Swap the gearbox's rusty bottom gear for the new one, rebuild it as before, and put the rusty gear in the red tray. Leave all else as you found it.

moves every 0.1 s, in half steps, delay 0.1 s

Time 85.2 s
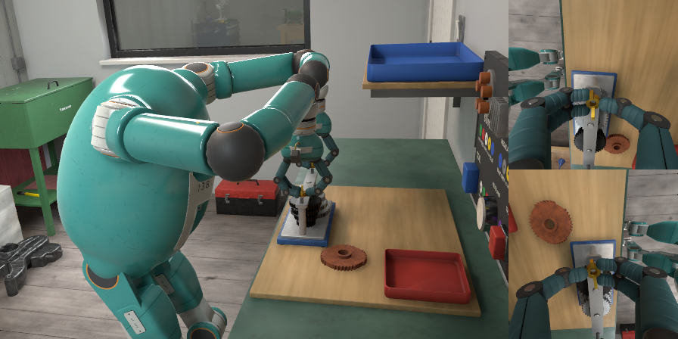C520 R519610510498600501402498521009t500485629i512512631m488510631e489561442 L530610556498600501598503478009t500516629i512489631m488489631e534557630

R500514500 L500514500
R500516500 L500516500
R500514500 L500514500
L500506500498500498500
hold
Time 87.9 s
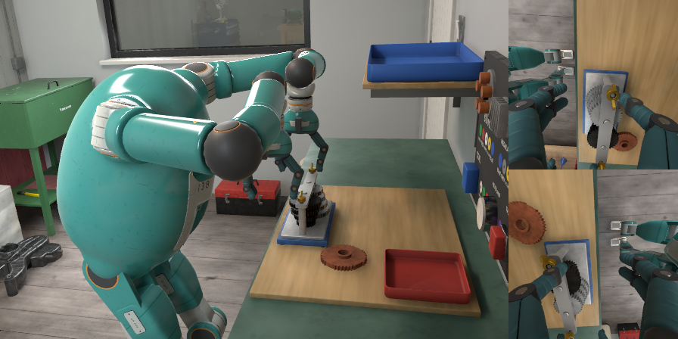C520 R503609515498600501402498522075t500453645i512546646m488546647e489560442 L522608556498600500598502478076t500547646i512454647m488454647e534556629

R545500492e500494502 L457502510
R536500469t500497500 L464502531t500497500
R517500455t500496500 L483500545
R491502453 L511502551t500495500
R469502464t500497500 L534502540t500498500
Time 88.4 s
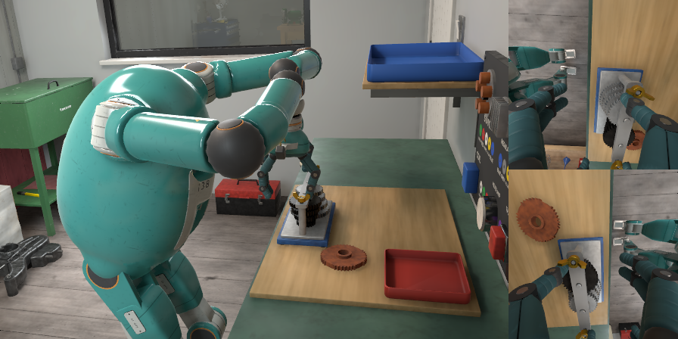C520 R512609512498600501402498522075t500454645i512546646m488546647e488560442 L514608559498600500597502477077t500548646i512454647m488454647e534555631

R455502483 L547502516
R454502506 L547500491
R464500531t500503501 L536500469t500503500
R483500545t500504501 L515500456
R509500547t500506500 L489502453t500504500
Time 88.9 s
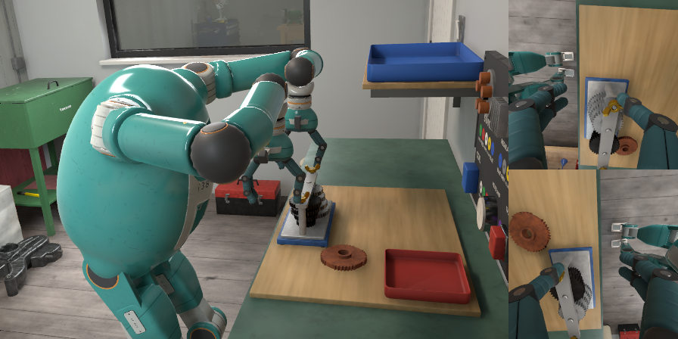C520 R503609510498600501403498522080t500448645i512546646m488546647e484559438 L524608561498600501598502478073t500544646i512454647m488454647e533556635

R531502538t500504500 L470502466t500504500
R547500516 L456500485
R547500491t500499500 L455500508
R536500469t500497500 L464500531t500497500
R517500455t500495500 L483500545t500495500
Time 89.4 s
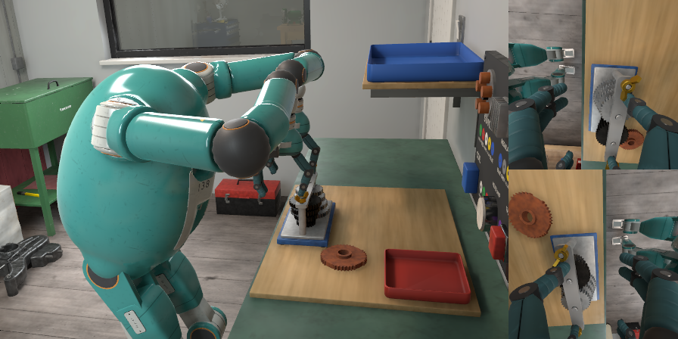C520 R511609515498600501402498522072t500457646i512546646m488546647e490560444 L515608555498600500597501478081t500552645i512454647m488454647e534556628

R491502453 L510502553t500495500
R469502464t500496500 L532502540
R455502483 L547502518
R454502506t500501500 L547502491e500494500
R465500528 L536502469e508496472
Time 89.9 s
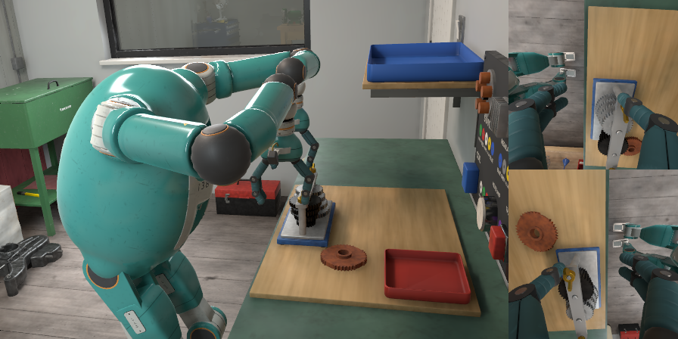C520 R507609507498600501402498522079t500449646i512546646m488546647e483560437 L519608564498600500597502477073t500544645i512454647m488454647e532556637

R483500545t500504500 L517500455t500503500
R507500548t500505500e537496539 L492500455
R530500540 L470500466t500504500
R547500518 L456500485
R547500491 L455500508500502500500
